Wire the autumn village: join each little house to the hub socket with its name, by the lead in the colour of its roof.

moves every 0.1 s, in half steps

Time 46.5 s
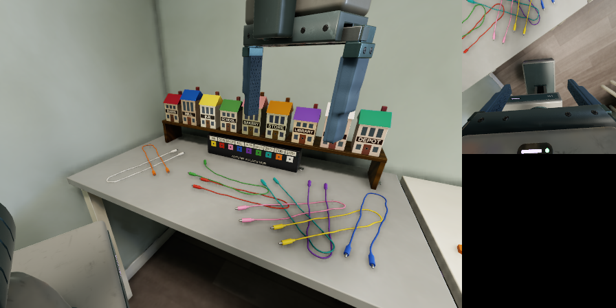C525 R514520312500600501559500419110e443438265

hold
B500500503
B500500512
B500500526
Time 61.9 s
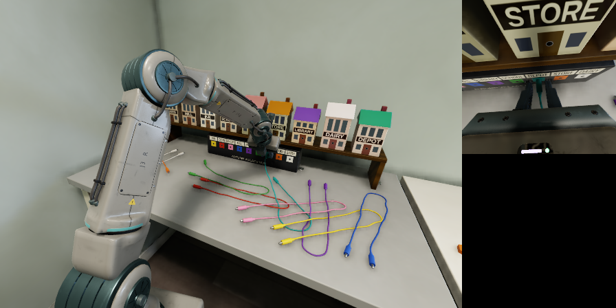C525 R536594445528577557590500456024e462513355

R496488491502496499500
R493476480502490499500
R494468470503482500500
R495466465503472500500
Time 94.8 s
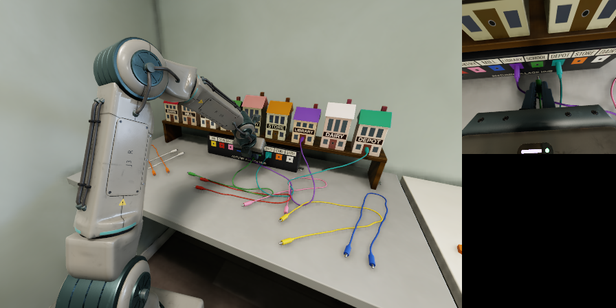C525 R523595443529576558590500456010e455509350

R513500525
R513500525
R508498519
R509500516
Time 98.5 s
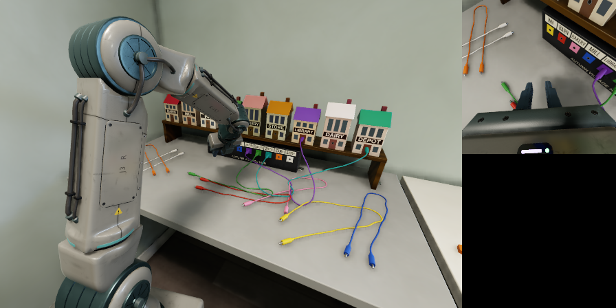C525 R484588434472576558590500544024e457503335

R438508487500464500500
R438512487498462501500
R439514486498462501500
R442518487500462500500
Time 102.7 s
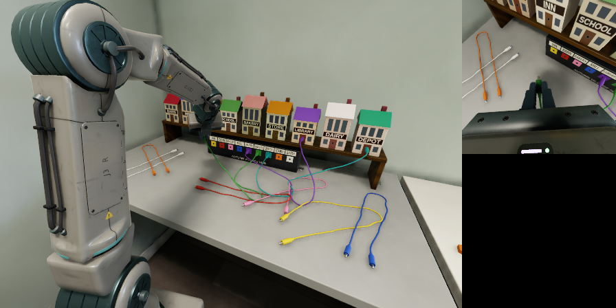C525 R473572441488576563598500519010e450500325

R538480537500538500500
R537486540500538500500
R539492541500538500500
R540496543500538500500
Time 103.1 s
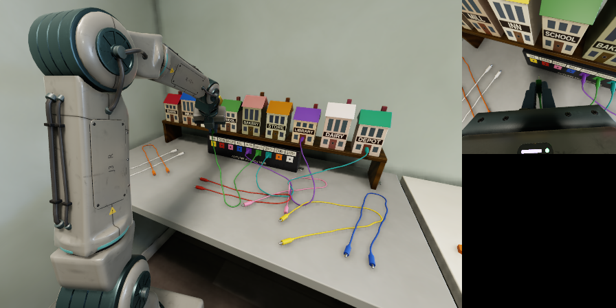C525 R482569450506577564600500491010e449502331

R536502545500538500500
R534506545503538500500
R531508544503536500500
R525508536500532500500
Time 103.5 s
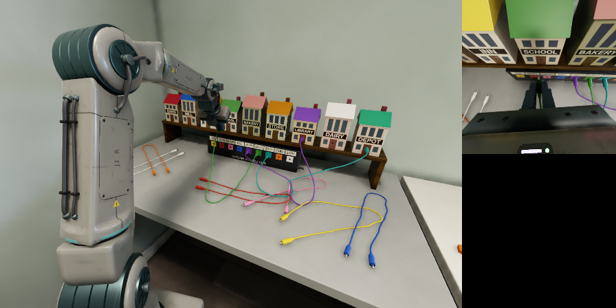C525 R489571459522576561594501465010e447505342

R515508526500524500500
R506504513500514500500
hold
hold
hold
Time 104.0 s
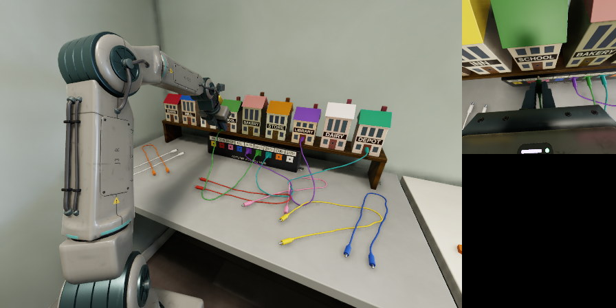C525 R490571462528577558590500456010e444507347

hold
R506502513
R513502525
R513502525
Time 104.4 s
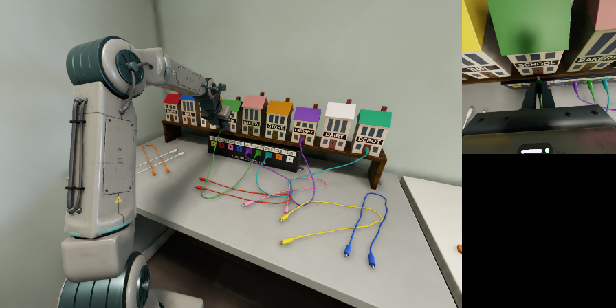C525 R492572465528577558590500456010e445508350

R510498518
R509498516e495510518
R510500518502500499500e497510519
R509500520
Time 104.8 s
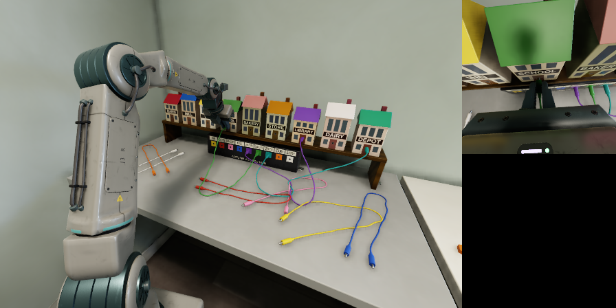C525 R493572468528577558590500456010e444511354

R513500522503500498500
R512500521
hold
R509500513
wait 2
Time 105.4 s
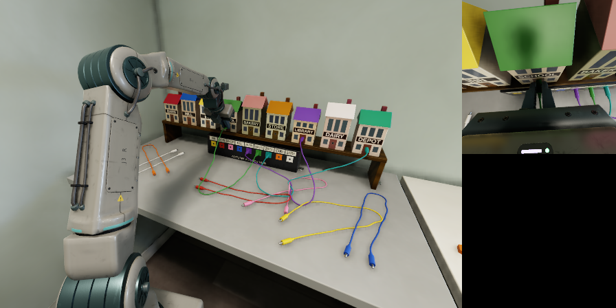C525 R494572469528577558590500456010e445512356

R506500505504500499500
R502500499503500500500
R500500497
hold
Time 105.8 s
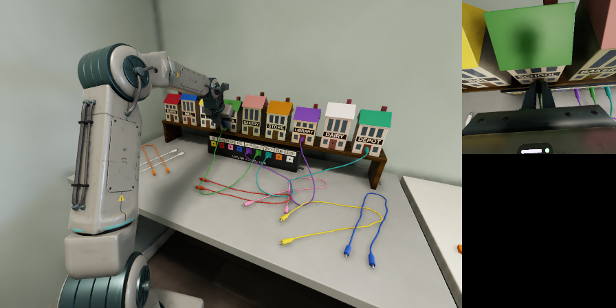C525 R494572469527576559590501457010e445511355

R502500499
hold
R500500500497500500514
hold
hold
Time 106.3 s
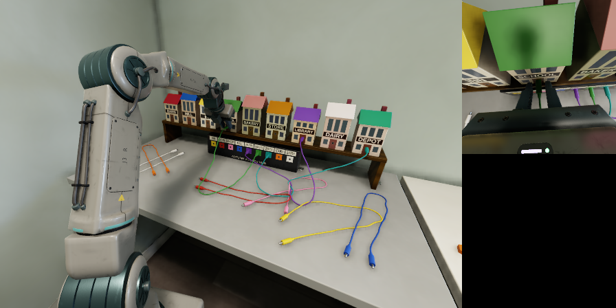C525 R494572469528577558590500457024e445511355

hold
R499498498
R495488489502496499500
R492478479500490500500
R492472467500480500500
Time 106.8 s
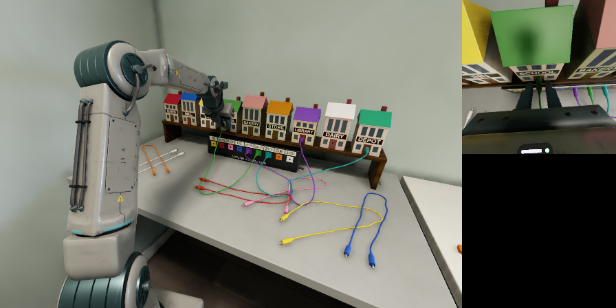C525 R493569467526577559592500460024e446509352

R493474459500472500500
R494474453500466500500
R496478452500464500500
R497484451501462502500
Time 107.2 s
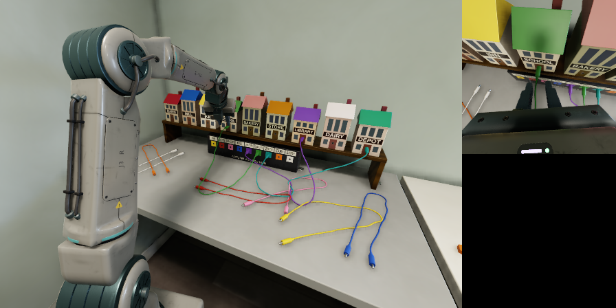C525 R491564457512576564598500482024e451504340

R499488450498462501500
R503492449500462500500
R502496447500462500500
R504496446500462500500
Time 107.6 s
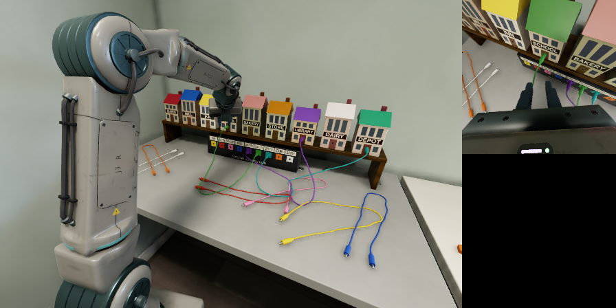C525 R492562446493576564599500511024e455502332

R503500449500462500500
R506504449500462500500
R508506448498462501500
R508508448497462500500
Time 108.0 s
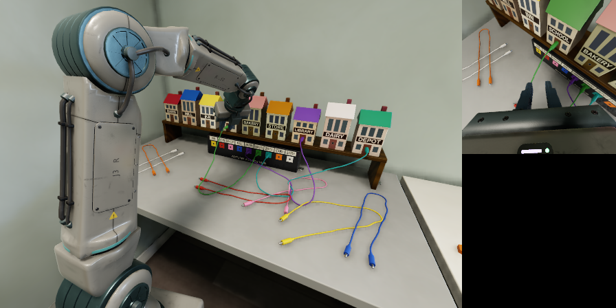C525 R493562435475576560592500538024e457502329

R511512449499462498500
R512514450500464500500
R512516450500464500500
R510518452500462500500
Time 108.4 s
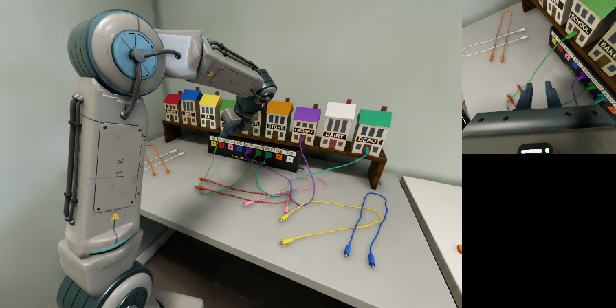C525 R495565424460576551578499562024e461503330

R511518453498462501500
R514520454498462501500
R514520454500462500500
R512522455500462500500
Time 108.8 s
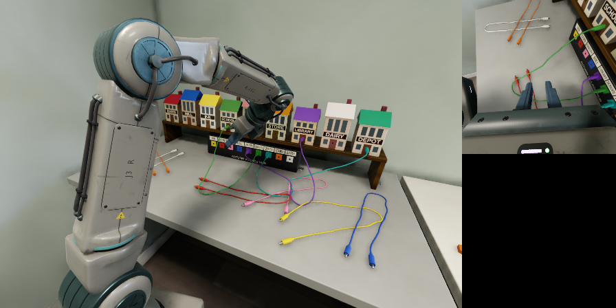C525 R498569413447576538557499582024e466504333

R512524455500464500500
R514526456500464500500
R515526455499462498500
R515528458497462500500
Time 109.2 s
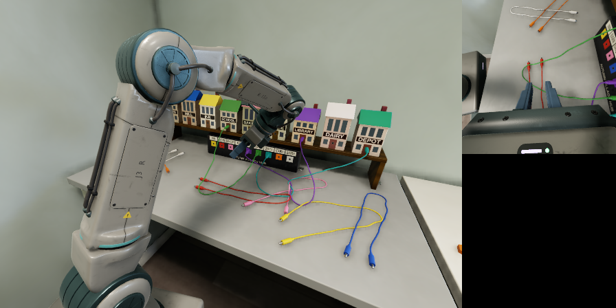C525 R501575404439577522532499595024e471507337

R515528458498464501500
R515530458500464500500
R514530461500462500500
R515532463500462500500
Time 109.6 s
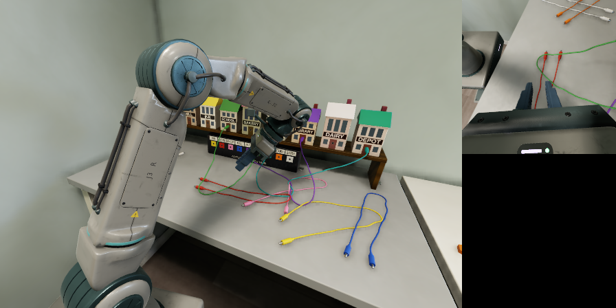C525 R504581395436576504505499600024e476510340

R515534463500462500500
R515536463500462500500
R513538466499464498500
R514540471499464498500e510514522
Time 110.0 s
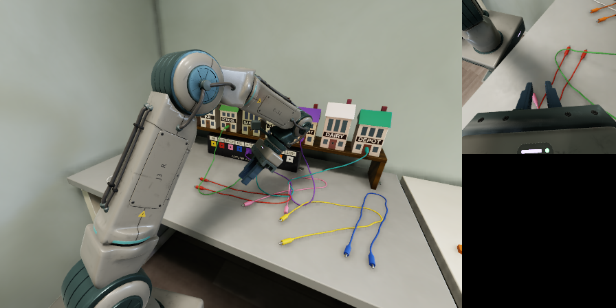C525 R507589387437577486477499597024e480513343

R512540475500464500500
R507536483500468500500
R505528489500476500500
R502516496500488500500
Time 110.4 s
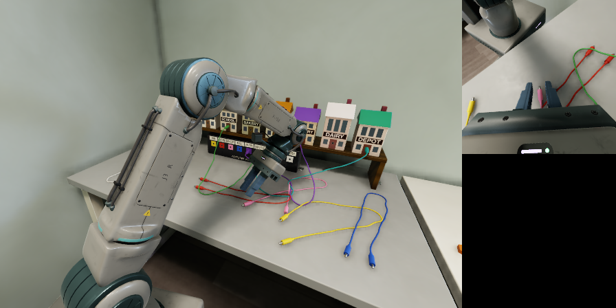C525 R509597383442577472455499589024e482515347

R500504500500496500500
hold
hold
R508512504e513506501
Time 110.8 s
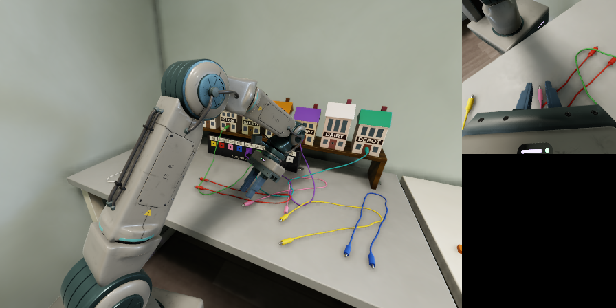C525 R509597383443577471453499588024e482516348

R513526505499502498500e524512500
R513534505e529514499
R508534504
R504530502
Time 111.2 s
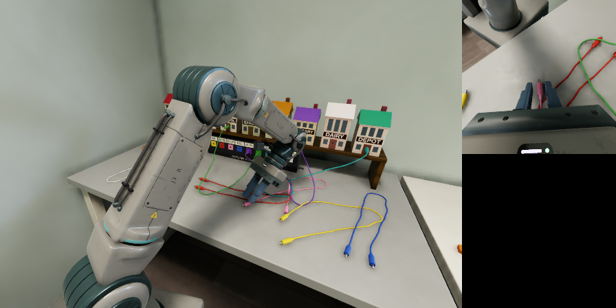C525 R512604384443577471454500589024e488518348

R500522500
R500510500
R500504500
hold
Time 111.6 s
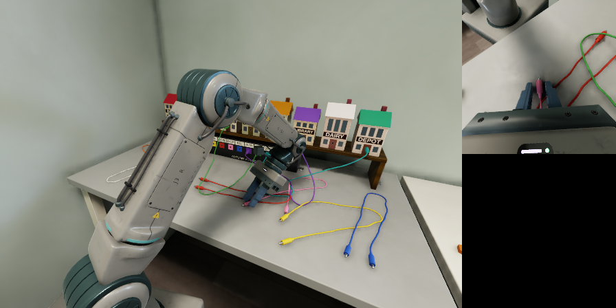C525 R512607384443577471454500589024e489519349

R500500500500500500476
hold
hold
hold
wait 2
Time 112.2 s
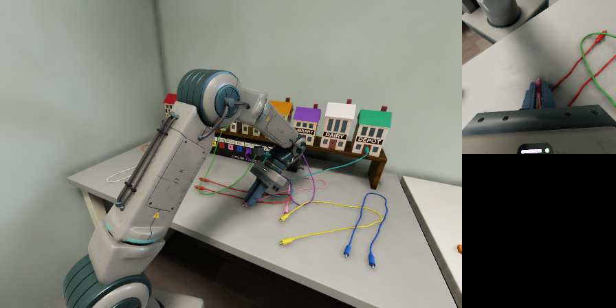C525 R512607384443577471454500589010e489519349

R500484500500506500500
R498468501500512500500
R498454504500520500500
R497448509500528500500
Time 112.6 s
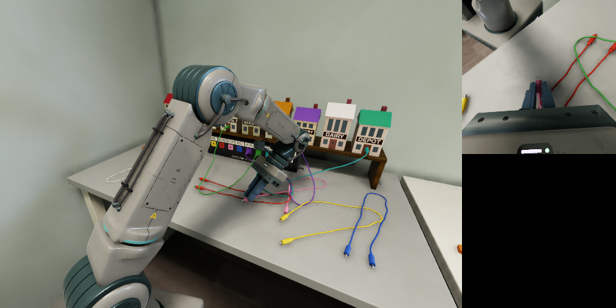C525 R512601384441577476462500592010e487517346

R496446515501534502500
R493446517501536502500
R493448522500538500500
R493450525500538500500
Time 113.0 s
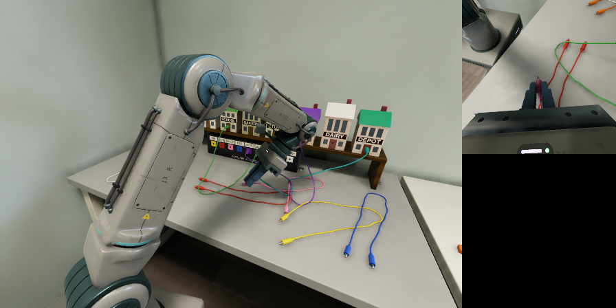C525 R510589388436577492488500599010e483513341

R492454527500536500500
R490456531500536500500
R489458537500538500500
R490460538500538500500
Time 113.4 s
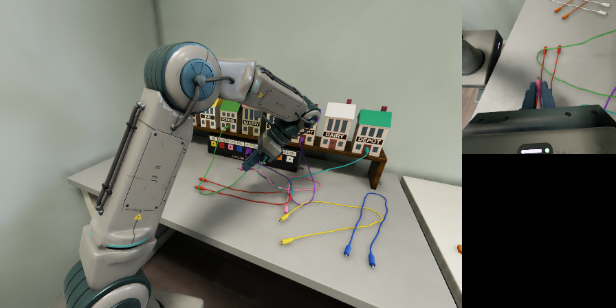C525 R508580395437577510516500599010e479510337

R489464540501536502500
R488466542501536502500
R489472547500538500500
R487474548502538499500
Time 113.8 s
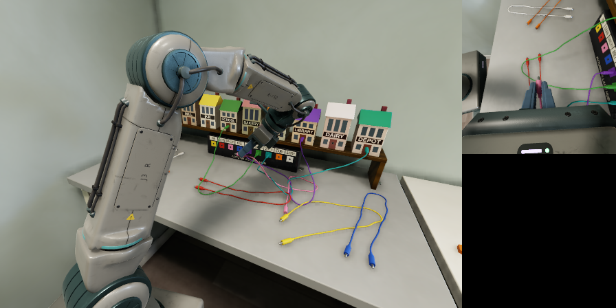C525 R506572404442576527543500590010e474507335

R485478549502536499500
R487482551500536500500
R488488552500538500500
R488490552500538500500
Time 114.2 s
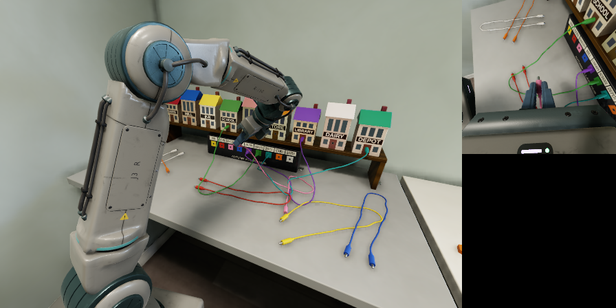C525 R503568416452576543566500575010e468505332

R486494554500536500500
R487498555500536500500
R487504555502538499500
R486508554502538499500
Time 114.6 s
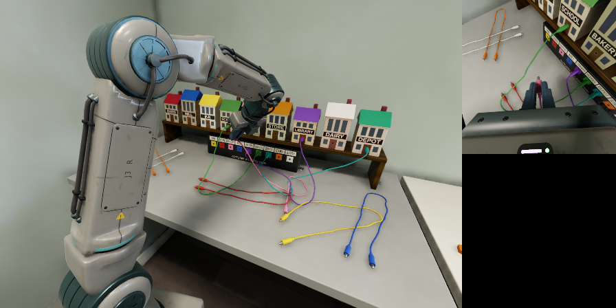C525 R500568428465576554584500554010e464503331

R485510552500536500500
R487514551500536500500
R488520550500538500500
R487522548500538500500
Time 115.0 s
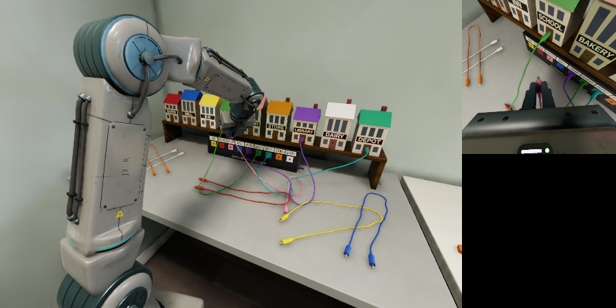C525 R497571439481576562596501528010e460503332

R489526547499536498500
R489530544499536498500
R490536541500538500500
R490538538502538499500
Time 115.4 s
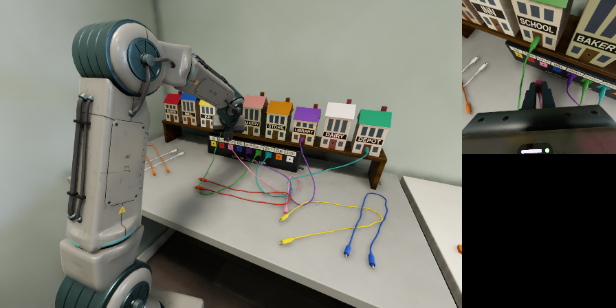C525 R495578448499577564600501501010e457504337

R491542536502538499500
R493546532500538500500
R494548526500536500500
R495548521500536500500
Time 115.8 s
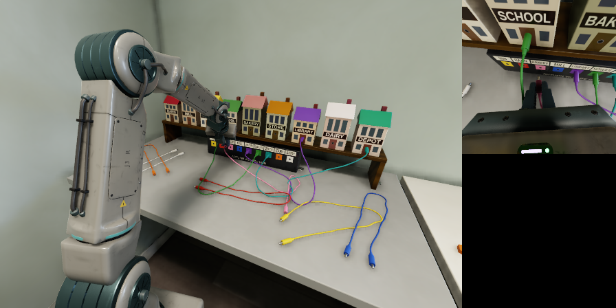C525 R493588456517577562596500473010e452506345

R498540514500532500500
R499528508500524500500
R502514503500514500500
hold
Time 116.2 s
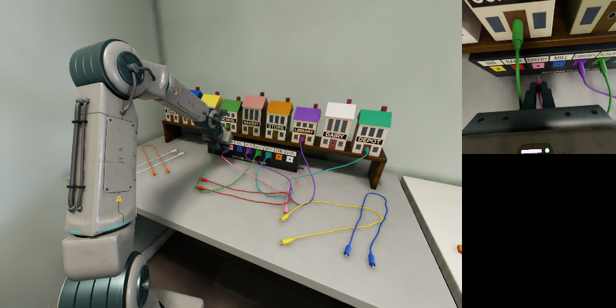C525 R493594458528577558590500457010e444510352

hold
hold
hold
R505500511
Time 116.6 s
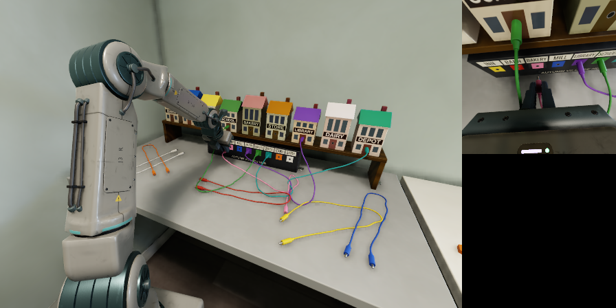C525 R493594458528577558590500456010e444510352

R512500524
R513502525
R511500519
R509500516
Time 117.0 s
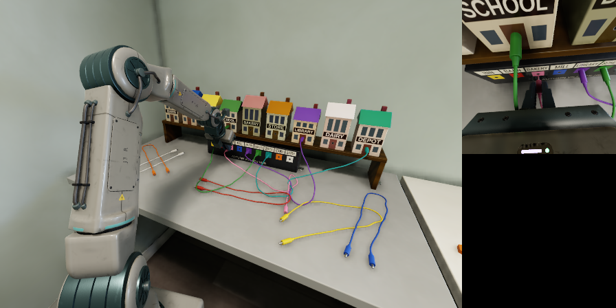C525 R495594462528577558590500456010e445512356

R509500516
R508498519503500500500
R513500522504500499500
R511500519
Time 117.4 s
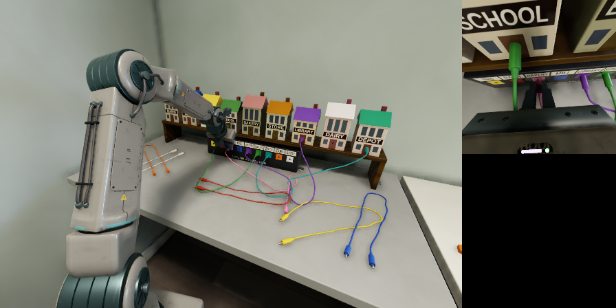C525 R496594465527577558590501457010e446513359

hold
R508500511
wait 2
R503500505
R502500499502502499500
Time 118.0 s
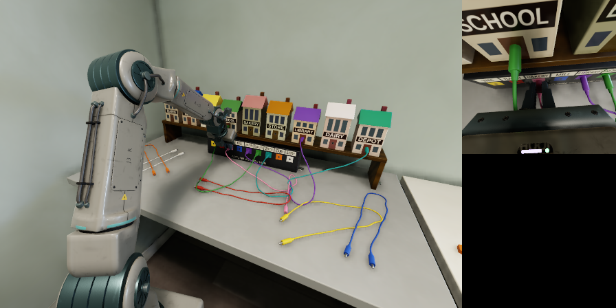C525 R496594465527577558590501457010e447513359

R500500497
hold
hold
R500500500499500498514
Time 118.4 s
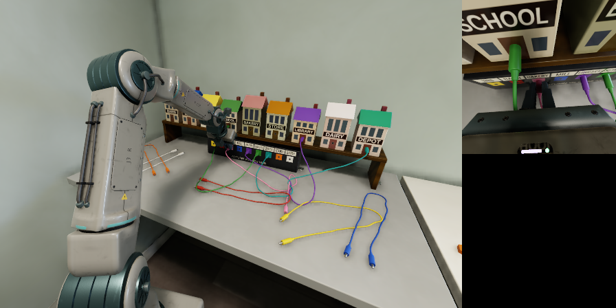C525 R496594465528576558590501456011e446513358

hold
hold
hold
R497492495500502500500
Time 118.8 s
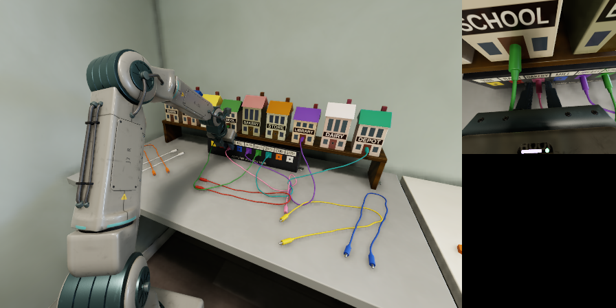C525 R496594465528577558590500456024e446513359

R491480487500506500500
R482464478500512500500
R473450472500520500500e441490475
R462440470500524500500e429492469
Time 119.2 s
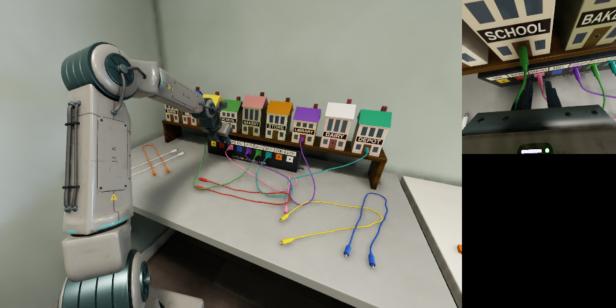C525 R492586460534577554584500446024e438511354

R452436470500528500500
R448438468500530500500
R444442468500532500500
R441450468500534500500
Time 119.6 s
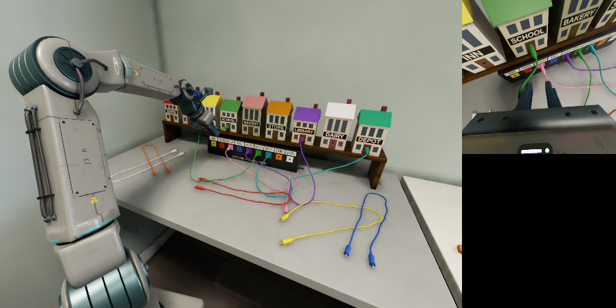C525 R480573453545577546570501429024e424510347

R438458470499534498500
R435462472499536498500
R435470472500540500500
R435478472500540500500
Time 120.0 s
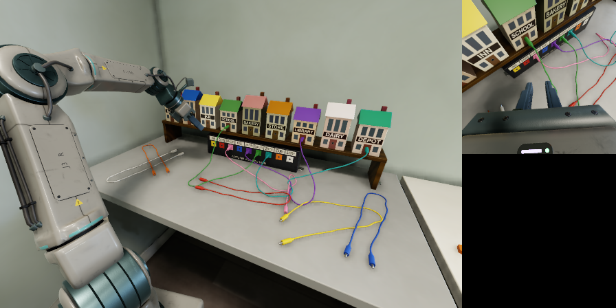C525 R466565447556577532548501412024e410513344

R434484475498540501500
R435490477498540501500
R437500476499540498500
R440508476499538498500
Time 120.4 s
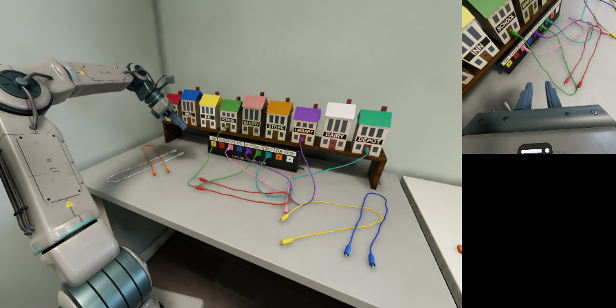C525 R452564441563577513520501402024e399521347

R443516481500538500500
R450524484500540500500
R454532486498540501500
R460536489498538501500
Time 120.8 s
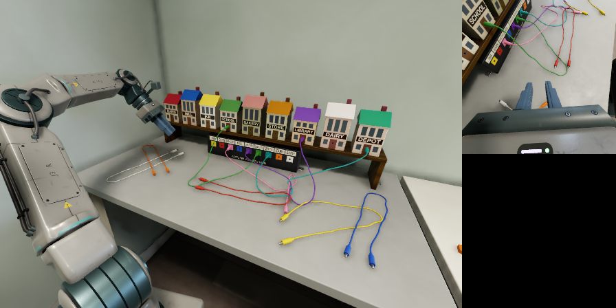C525 R441570438564577494491500400024e391530353

R469540490500538500500
R474544491500540500500
R481546494500540500500
R488544496500538500500
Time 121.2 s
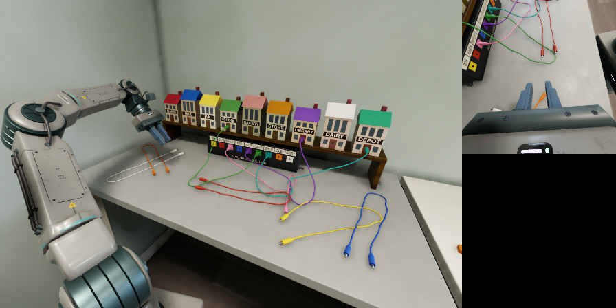C525 R436579436560577476462500407024e389539362

R489542498501538502500
R492540499500538503500
R494540499498538501500
R496538498500540500500
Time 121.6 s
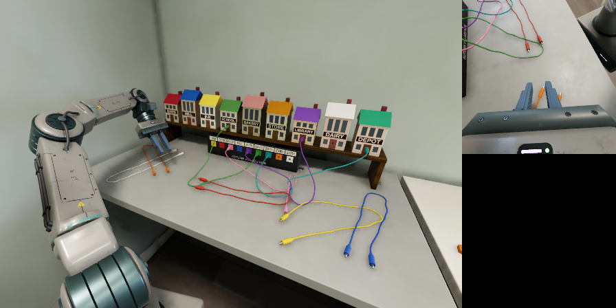C525 R434588436550577460437500422024e392547372

R496536498500540500500
R499532498500538500500
R500530500500538500500
R500528500500536500500
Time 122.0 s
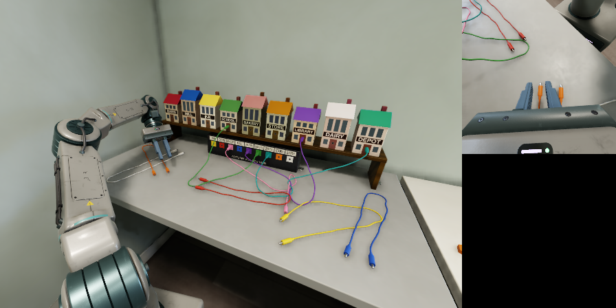C525 R434595436536577447417500444024e397554379

R500526500500528500500e528500519
R499518498500518500500e526486509
R499506498501508502500
R500502500
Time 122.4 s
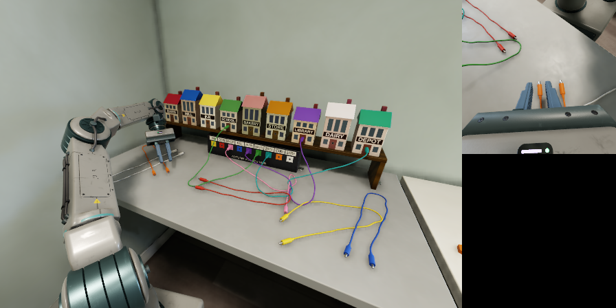C525 R433598435530577443411500454024e401553382

hold
hold
R501512502500502500500
R501526502
R503534500
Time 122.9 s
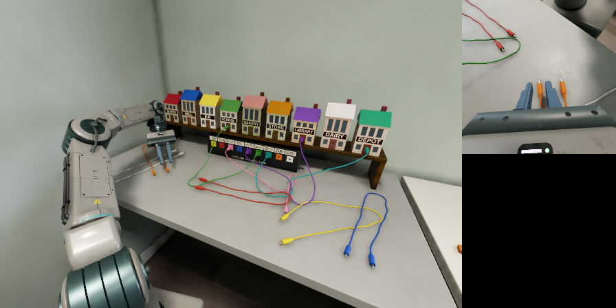C525 R434601436529577443411500455024e401554383

R500534500500502500500
R500530500
R500522500
R500510500
